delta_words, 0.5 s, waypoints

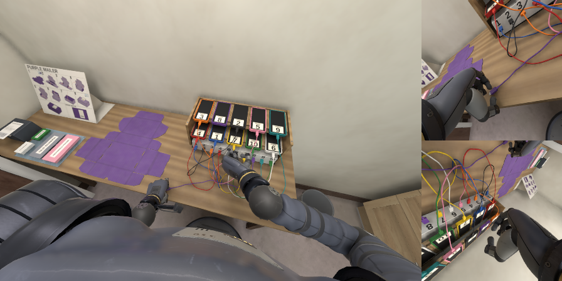R 104 456 261, 34 27 90, -89 41 21, 6, tips 17 31 107, 18 62 108, 6 44 74, -10 40 66, -21 39 60. L -200 665 175, -2 100 7, 6 7 -100, 10, tips 18 -29 107, 18 -65 108, 6 -44 74, -10 -40 66, -21 -39 59. Base. Head 14 55. Camera 691, 0 82 57, 100 0 0

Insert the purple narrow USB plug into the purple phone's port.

R right 0t500499500i500500500m500500500r500500501l500500500 L left 4 down 27 away 22 ccw 3 tipright 1 open 1t500501500i500500500m500500500r500500500l500500499 E501500
